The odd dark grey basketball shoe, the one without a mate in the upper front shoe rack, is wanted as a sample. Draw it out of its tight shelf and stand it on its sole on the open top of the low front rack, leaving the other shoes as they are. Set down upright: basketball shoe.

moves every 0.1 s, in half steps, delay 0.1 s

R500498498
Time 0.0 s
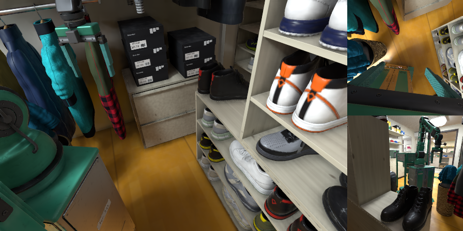C538 R419573411500600500599500485128e400435331

R510502497502504500500
R524508496504510499500
R545518493508518499500
R568528492512526496500
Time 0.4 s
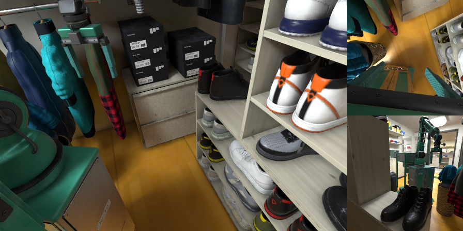C538 R422575411500600502598500480128e400435332

R585534489514532496500
R589534489513534494500
R593534486515536494500
R593534484515534492500
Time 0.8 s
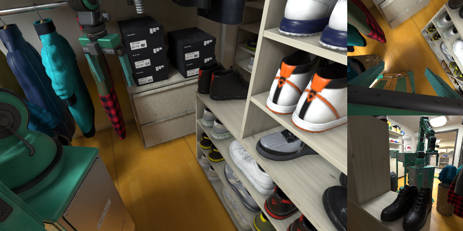C538 R440582409505599510591500458128e404435335

R594534482515534490500
R596534482514534488500
R596532478514534488500
R597532475514534488500
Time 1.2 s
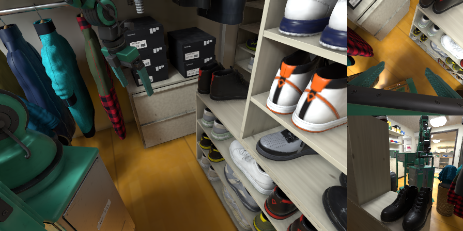C538 R457589406513598517580500440128e410437341

R597532473514534486500
R597532469514532484500
R598530465513532482500
R600528463513532480500
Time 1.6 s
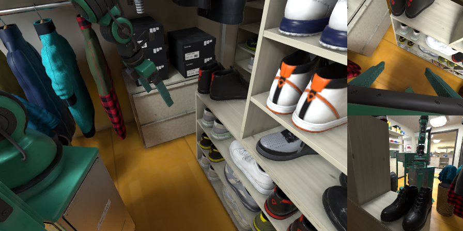C538 R478596401527594522563500422128e418440349

R599528461511530478500
R598528455511530478500
R600528449511530476500
R595526445511528476500
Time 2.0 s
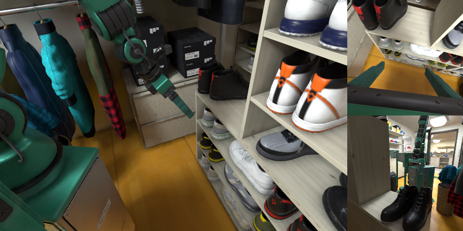C538 R501604391547586521541500409128e429446359

R596528441508528473500
R597526435508526471500
R595524431508524471500
R594522423506524471500
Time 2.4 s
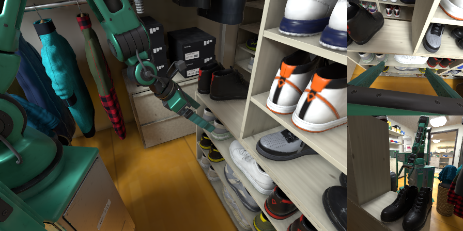C538 R518609381564575516525500403128e442457370

R590520424504522471500
R586518425504518471500
R573514435502514475500
R553510450501510482500
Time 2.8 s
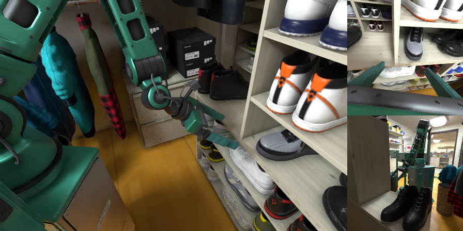C538 R539614363581559507508500400128e456474383

R530504471500506488500
hold
hold
hold
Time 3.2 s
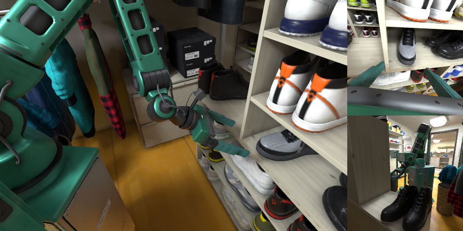C538 R544615359585553504505500400128e461485390

hold
R501498496
R503498493
hold
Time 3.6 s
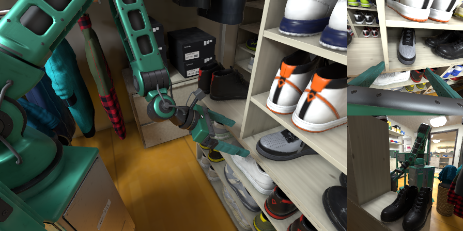C538 R544615358585553504505500400128e461485391

hold
R500498498
hold
R503498495500500500488
R519498489500496498500
R538500484500494498500
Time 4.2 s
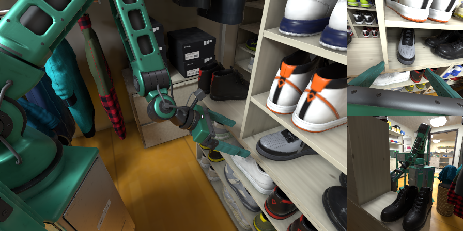C538 R544615358585553504505500400128e461485390

R566502480501490496500
R585504485501486496500
R598506492501484496500
R600508505501486496500
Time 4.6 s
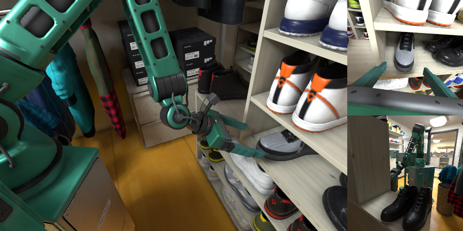C538 R557616355586550509511499401116e472485378

R599514514501490496500
R600518518501492496500
R593522516503496495500
R589526515501500496500
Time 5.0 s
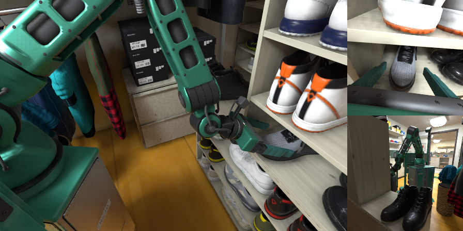C538 R578619358587547516518499402116e483492371

R577526513501504496500
R560522509501504496500
R543516504502504498500
R531512502500504498500
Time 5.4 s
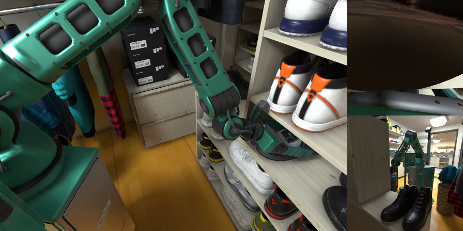C538 R594624361588544515517500401116e488502371

hold
R504502497
hold
R500498498
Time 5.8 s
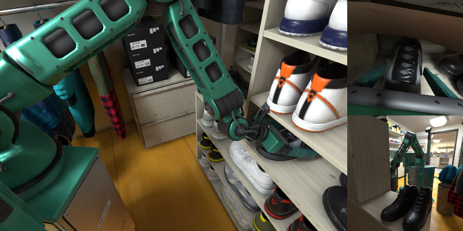C538 R598626361589544514515500401116e490505371

hold
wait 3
R500498500500500500460
R500498500500500500460
R500498498502500500460
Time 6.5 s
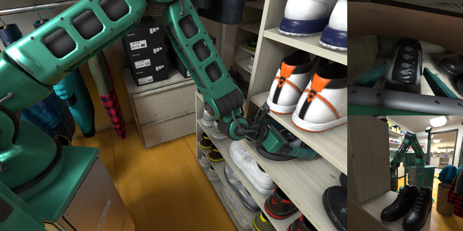C538 R598626361589544514515499401116e490505371

hold
R500498498500500500460
R498504500500500502490
R496504501502498502490
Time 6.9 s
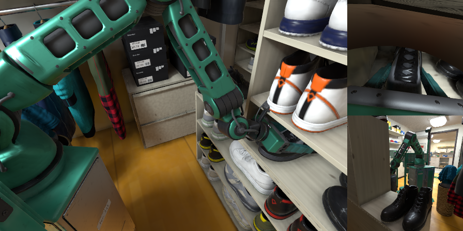C538 R598625361589543513515499401084e489504371

R492498499504498499490
R486490498503500495490
R485486496503500493500
R489484496501500494500
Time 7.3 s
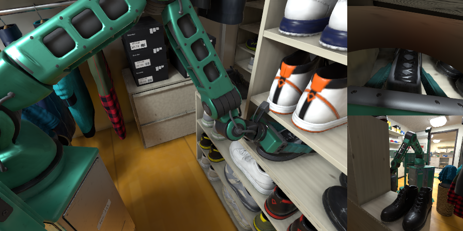C538 R596624361590541514516500401084e489504371

R493490497
R496494499
hold
hold
hold
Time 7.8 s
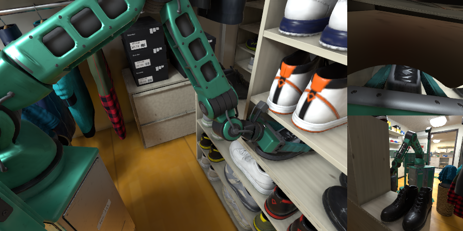C538 R595623361591539514516500401084e488503372

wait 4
R502498498
hold
hold
R497498494
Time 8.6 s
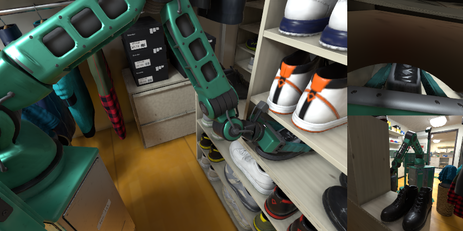C538 R595623361591540514516500401084e489503372

R482498489502504498500
R465498481502508498500
R442496474500512500500
R420496467500516500500
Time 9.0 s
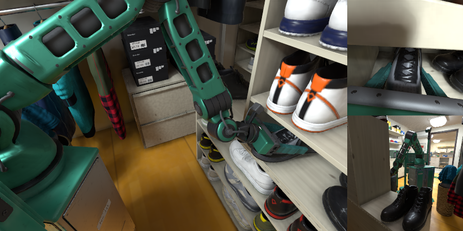C538 R590623358591539511512500401084e488503372

R409496473500518500500
R406498480500518500500
R403498488500516498500
R402498492500514498500e463550588
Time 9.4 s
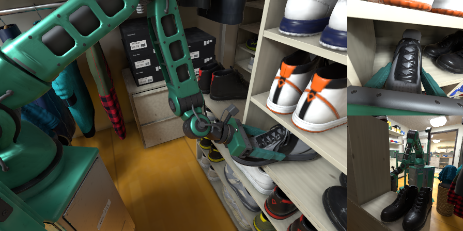C538 R571623354592540500500500400084e485500375

R397498501500514498500
R396496505500514498500
R395498512498512498500
R393496518497510496500
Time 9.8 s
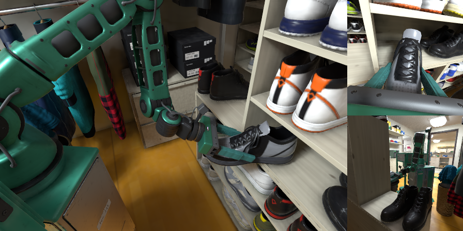C538 R552623354591540492491501400084e476508392

R395496526
R399496531500504498500e396540590
R403494543500500500500e364526593
R410490558500496500500e349510583
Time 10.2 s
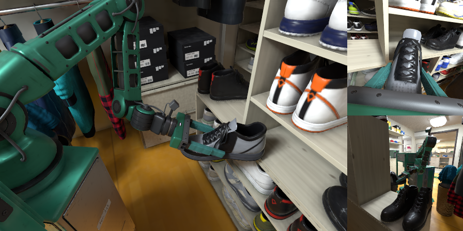C538 R528622361591539488487500401084e458517411

R429492577500490502500e380486550
R451492594500484502500
R491494600501482504500
R524494604501480504500
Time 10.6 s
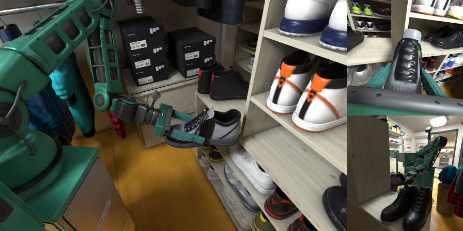C538 R516621378591541495495500400084e434515423

R556496589500482502500
R579496579500482502500
R593498565500484502500
R597496554502486502500
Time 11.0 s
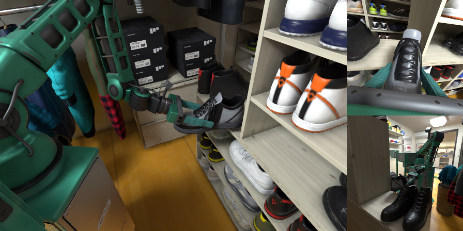C538 R528621397590542506507499400084e439504416

R598498548502488502500
R603500543500486502500
R601502542500486502500
R607504537500486502500
